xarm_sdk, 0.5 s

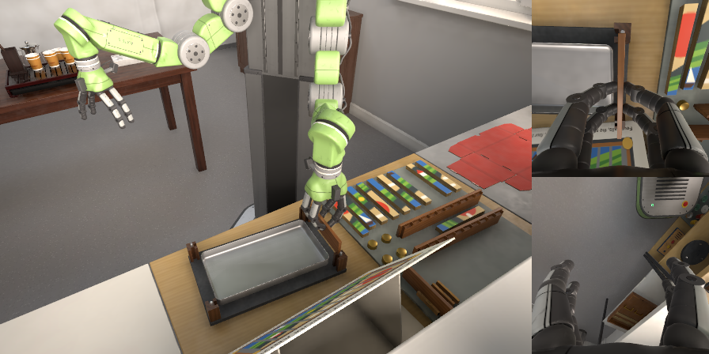R 349 -386 235, 0 0 -100, 0 100 0, 126, tips 18 -74 147, 18 74 147, -18 74 147, -18 -74 147. L 383 295 96, 0 -1 -100, -73 68 0, 2, tips 18 9 146, 18 -9 146, -18 -9 146, -18 9 146. Base. Camera 1004 441 721, -71 -34 -61, -41 91 -3
right.set_servo_cartesian([348.8, -386.0, 234.7, 179.9, -0.1, 180.0])
right.set_gripper_position(850)
right.move_thumb(18.4, -73.8, 146.7)
right.move_index(18.4, 73.6, 146.7)
right.move_middle(-18.4, 73.6, 146.7)
right.move_ring(-18.4, -73.6, 146.7)
left.set_servo_cartesian([382.5, 295.0, 95.9, -179.7, -0.2, -132.9])
left.set_gripper_position(14)
left.move_thumb(18.4, 8.8, 146.0)
left.move_index(18.4, -9.2, 146.3)
left.move_middle(-18.4, -9.1, 146.2)
left.move_ring(-18.4, 9.0, 145.9)
base.move(0.0, 0.0, 0.0)

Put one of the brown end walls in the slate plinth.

right.set_servo_cartesian([348.8, -386.2, 234.6, 179.9, 0.0, 180.0])
left.set_servo_cartesian([382.4, 295.2, 62.1, -179.7, -0.2, -132.8])
left.set_gripper_position(4)
left.move_thumb(18.4, -6.9, 137.9)
left.move_index(18.4, 14.3, 133.7)
left.move_middle(-18.4, 14.1, 133.8)
left.move_ring(-18.4, -12.6, 134.4)
